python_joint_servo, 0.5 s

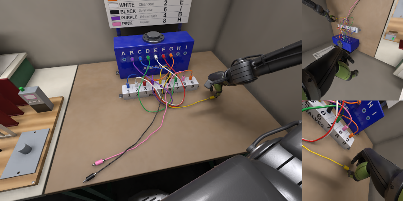R joints -10 126 -30 123 37 -30 88, 369 -494 51, -6 -22 -97, 97 -24 -1, 14, tips 15 26 124, 15 67 125, 6 44 75, -10 40 66, -21 39 59. L joints 133 11 -121 23 -33 89 52, 634 165 483, 81 2 -59, 38 75 54, 14, tips 15 -26 124, 15 -68 126, 6 -43 74, -10 -40 66, -21 -39 60. Torso joints 389. Base. Head -26 49. Camera 93 -36 505, 59 -29 -75, -44 -90 0
right.servo_j([-0.175, 2.203, -0.523, 2.153, 0.648, -0.524, 1.532])
right.gripper.move(0.014)
right.move_thumb(0.015, 0.026, 0.124)
right.move_index(0.015, 0.067, 0.125)
right.move_middle(0.006, 0.044, 0.075)
right.move_ring(-0.010, 0.040, 0.066)
right.move_little(-0.021, 0.039, 0.059)
left.servo_j([2.323, 0.188, -2.116, 0.404, -0.570, 1.558, 0.916])
left.gripper.move(0.014)
left.move_thumb(0.015, -0.026, 0.124)
left.move_index(0.015, -0.068, 0.126)
left.move_middle(0.006, -0.043, 0.074)
left.move_ring(-0.010, -0.040, 0.066)
left.move_little(-0.021, -0.039, 0.060)
torso.move(0.389)
base.move(0.000, 0.000, 0.000)
head.move(-0.452, 0.851)

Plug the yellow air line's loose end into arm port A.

right.servo_j([-0.291, 2.162, -0.403, 2.200, 0.539, -0.753, 1.514])
right.move_thumb(0.015, 0.027, 0.125)
right.move_index(0.016, 0.067, 0.126)
right.move_little(-0.022, 0.039, 0.059)
left.servo_j([2.322, 0.186, -2.116, 0.401, -0.570, 1.559, 0.915])
left.move_thumb(0.016, -0.025, 0.124)
left.move_index(0.015, -0.068, 0.125)
head.move(-0.450, 0.851)
